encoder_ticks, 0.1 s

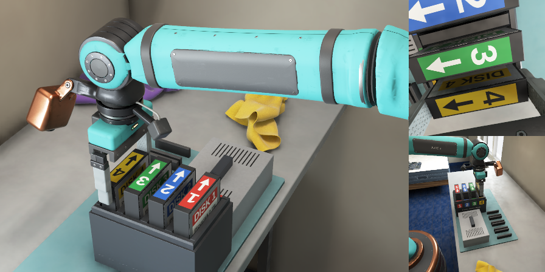R joints 20 0 100 0 80 3, 624 -205 159, 1 0 -100, 39 92 0, 101. Camera 420 631 839, 7 -81 -58, -100 -9 0
2275,2051,3182,2047,2953,2082,101

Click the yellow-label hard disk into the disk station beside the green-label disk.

2274,2049,3176,2048,2962,2082,91
